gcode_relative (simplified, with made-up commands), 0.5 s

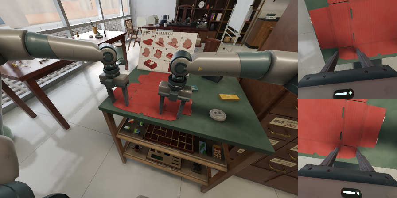R 524 2 15, 0 3 -100, -10 -99 -3, 73. L 549 273 17, 0 -4 -100, -9 -100 4, 72. Base. Head 13 41. Camera 138 20 432, 74 17 -65, 22 -98 0

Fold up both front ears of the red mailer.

T1 G91 G1 X0.9 Y14.1 Z43.3 A4.4 B-0.7 C0.1 S62.0
T2 G91 G1 X-2.1 Y-14.8 Z44.0 A-4.6 B0.6 C-0.1 S62.0
